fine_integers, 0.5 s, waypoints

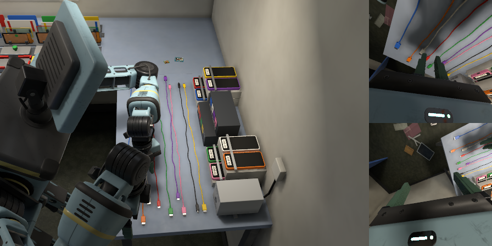R 420 -248 381, 0 0 -100, 0 100 0, 110. L 411 59 102, 15 -20 -97, 81 58 0, 21. Base. Camera 523 -656 1184, 1 67 -74, 100 7 7
41975,-24848,38140,-19,31397,17,11000,41131,5858,10228,13296,25894,-1645,2104,0,0,0

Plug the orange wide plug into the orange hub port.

41970,-24852,38195,-18,31387,34,11000,41458,-8237,4623,18713,22567,-2515,2104,0,-13,0
